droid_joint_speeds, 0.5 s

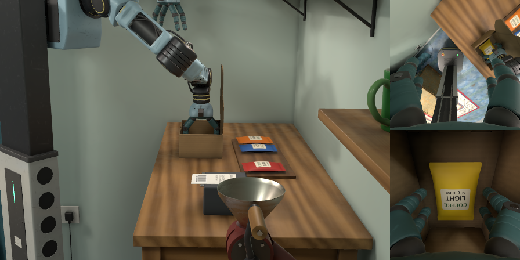R joints 16 55 -45 98 -129 74 81, 395 -313 39, 0 0 -100, -67 74 0, 89, tips 19 -53 131, 19 52 131, -19 52 131, -19 -52 131. L joints 104 -2 -86 65 -78 99 -21, 470 -75 421, 0 0 -100, 0 -100 0, 112, tips 19 66 131, 19 -66 131, -19 -66 131, -19 66 131. Torso joints 894. Base. Camera -913 -1518 524, 70 67 -25, 69 -73 0

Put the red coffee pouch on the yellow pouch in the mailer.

[-0.09, 0.49, 0.32, 0.61, 0.38, 0.23, 0.54, 0.20, 0.000, 0.000, 0.000, 0.000, 0.000, 0.000, 0.000, 0.000, 0.000, 0.000, 0.000, 0.000, 0.00, 0.00, 0.00, 0.00, 0.00, 0.00, 0.00, 0.00, 0.000, 0.000, 0.000, 0.000, 0.000, 0.000, 0.000, 0.000, 0.000, 0.000, 0.000, 0.000, 0.000, 0.000, 0.000, 0.000]
